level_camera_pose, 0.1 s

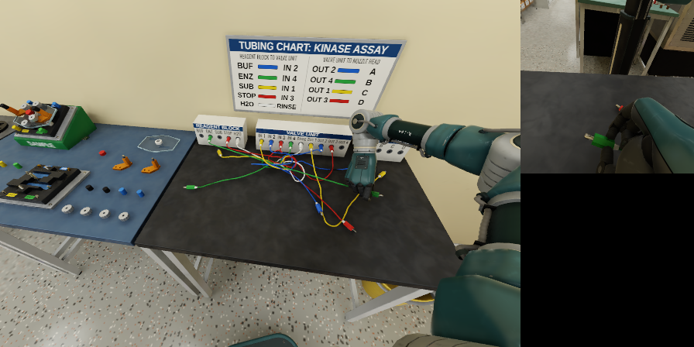R 337 477 360, 39 90 -18, -54 7 -84, 0, tips 17 36 105, 19 57 107, 6 45 63, -10 43 56, -22 42 51. Base. Head -12 46. Camera 530, 0 72 69, 100 0 0
R584619340539590482446507416000t500500500i500500500m500500500r500500500l500500500 B500500500 E500500

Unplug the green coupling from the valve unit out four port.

R582621342535592483446505416000t504518489i504482489
